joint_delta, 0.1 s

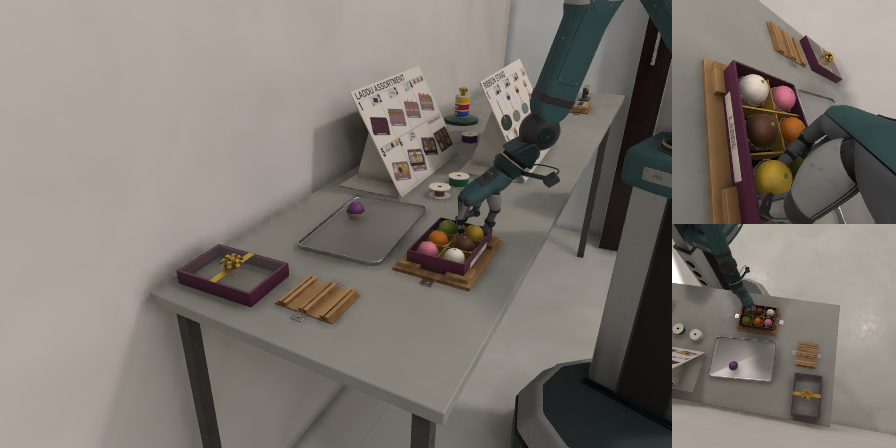R joints 39 29 136 -22 -12, 404 -268 44, -6 -10 -99, 87 -50 0, 21, tips 15 21 124, 15 71 126, 7 45 63. Torso joints 643. Base. Camera 1255 293 548, -58 -69 -44, -76 65 -3

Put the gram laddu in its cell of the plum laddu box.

R500501500499500503t500497500i500503500m500500500 B500500500
